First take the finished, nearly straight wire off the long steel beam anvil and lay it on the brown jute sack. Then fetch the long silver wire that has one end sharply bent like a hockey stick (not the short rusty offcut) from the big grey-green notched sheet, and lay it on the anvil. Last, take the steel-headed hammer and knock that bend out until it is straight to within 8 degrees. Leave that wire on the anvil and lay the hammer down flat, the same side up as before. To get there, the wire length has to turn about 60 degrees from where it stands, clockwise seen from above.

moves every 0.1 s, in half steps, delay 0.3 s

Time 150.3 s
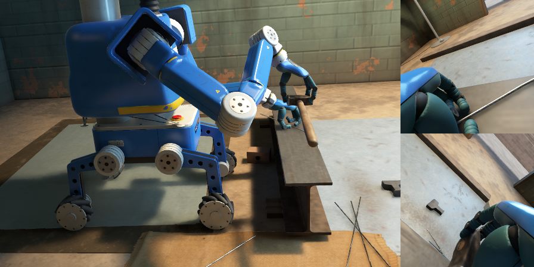C520 R573598594498600499599502489056t514513624i524578625m498590626e518588530 L583647659524595481411513455006t518469606i518439608m506457574e488614714

hold
hold
Lt500499501i500502500
Lt500496501i500505500
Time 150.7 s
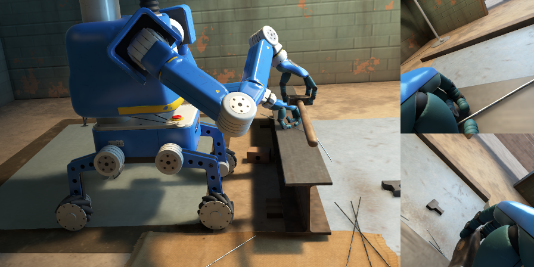C520 R573598594498600499599502489056t514513624i524578625m498590626e518588530 L583647659524595481411513455006t518469606i518439608m506457574e488614714

Lt500496501
Lt500496501i500505500
Li501505500
Lt500498501i501505500
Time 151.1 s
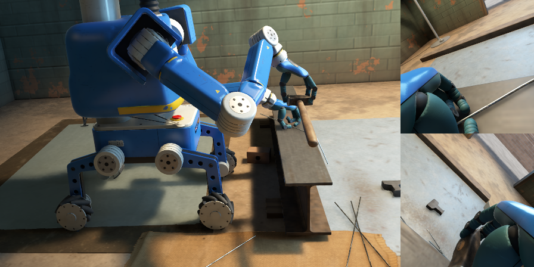C520 R573598594498600499599502489056t514513624i524578625m498590626e518588530 L583647659524595481411513456002t518467606i518442608m506457574e488614714

Lt499502500i500501499
Lt500498499i501504498m500500499
Lt500497498m500500497
L500506500t500496499i501505498
